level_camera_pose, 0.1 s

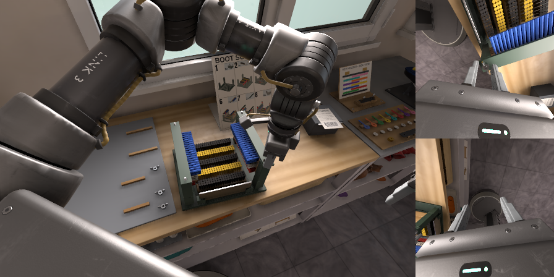R 423 405 150, 0 100 0, 66 0 -75, 68. L 169 449 315, 0 100 0, 35 0 94, 29. Base. Camera 630, 0 76 66, 100 0 0
R606601288500600500566500425068 L542612329500600500535500594029 B500500500

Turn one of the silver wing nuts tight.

L543612330500600500535500594025
